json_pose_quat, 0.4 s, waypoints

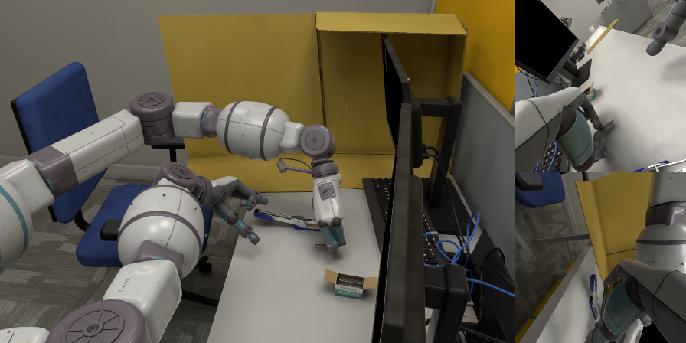R 669 487 65, 77 12 -63, -6 99 12, 85, tips 22 -14 152, 21 129 153, 9 54 93. L 855 487 10, 25 2 -97, -25 97 -4, 0, tips 24 -45 133, 27 -69 135, 8 -55 81. Camera 866 -420 671, -19 87 -46, 98 22 1
{"right": {"position": [0.669, 0.487, 0.065], "rotation": [0.426, -0.001, 0.902, 0.067], "gripper": 0.085, "thumb": [0.022, -0.014, 0.152], "index": [0.021, 0.129, 0.153], "middle": [0.009, 0.054, 0.093]}, "left": {"position": [0.855, 0.487, 0.010], "rotation": [0.124, -0.130, 0.984, -0.006], "gripper": 0.000, "thumb": [0.024, -0.045, 0.133], "index": [0.027, -0.069, 0.135], "middle": [0.008, -0.055, 0.081]}}

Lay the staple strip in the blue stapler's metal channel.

{"right": {"gripper": 0.084, "index": [0.021, 0.130, 0.153]}, "left": {"position": [0.854, 0.486, 0.022], "thumb": [0.024, -0.047, 0.132], "index": [0.028, -0.067, 0.134], "middle": [0.008, -0.055, 0.084]}}
